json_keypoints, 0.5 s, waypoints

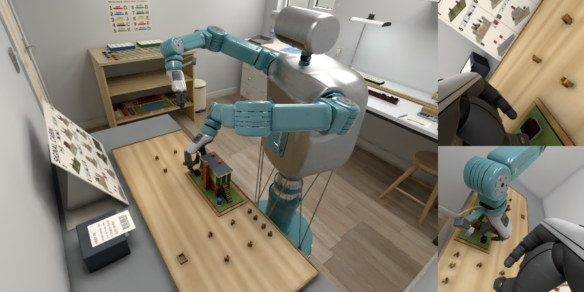R 522 -83 234, 0 0 -100, 0 100 0, 9, tips 15 29 124, 15 64 126, 7 43 74. L 490 92 61, -7 21 -98, -94 -35 -1, 14, tips 15 -26 124, 15 -67 126, 6 -42 72. Base. Camera 592 789 680, -21 -78 -59, -97 23 4
{"right": {"points": [522.1, -82.7, 353.6, 522.5, -97.7, 233.7, 522.5, -68.5, 233.6], "thumb": [14.8, 29.3, 124.2], "index": [15.0, 63.8, 125.8], "middle": [6.6, 43.1, 73.7]}, "left": {"points": [498.4, 67.0, 178.3, 474.5, 86.2, 61.0, 506.0, 98.1, 61.4], "thumb": [15.0, -26.3, 124.4], "index": [15.1, -67.5, 125.8], "middle": [6.4, -42.5, 72.1]}, "base": [0.0, 0.0, 0.000]}

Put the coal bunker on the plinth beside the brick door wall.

{"right": {"points": [522.1, -83.0, 353.4, 522.5, -97.9, 233.4, 522.5, -68.9, 233.4], "thumb": [14.9, 29.3, 124.2], "index": [15.0, 62.8, 125.7], "middle": [6.6, 43.1, 73.9]}, "left": {"points": [498.6, 67.0, 184.2, 474.4, 86.2, 67.1, 506.0, 98.1, 67.4], "thumb": [14.8, -26.5, 124.4], "index": [14.3, -67.2, 125.0], "middle": [6.4, -43.5, 74.1]}}
